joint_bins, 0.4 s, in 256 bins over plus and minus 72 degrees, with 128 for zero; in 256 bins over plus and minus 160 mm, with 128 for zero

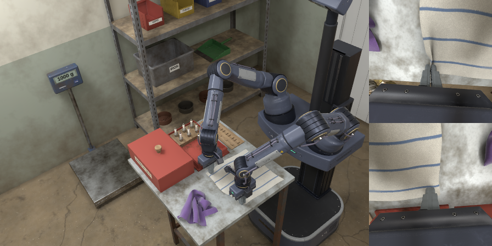R joints 2 58 19 81 -45 56 -51, 548 -111 16, 0 0 -100, 100 0 0, 0. L joints -3 57 10 81 -36 52 -56, 548 112 13, 0 0 -100, -100 0 0, 2. Torso joints 499. Base. Camera 1198 813 1301, -38 -66 -65, -82 57 -9

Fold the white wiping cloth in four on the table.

127 125 129 128 130 131 127 97 128 128 128 128 128 128 128 0 128 128 128 128
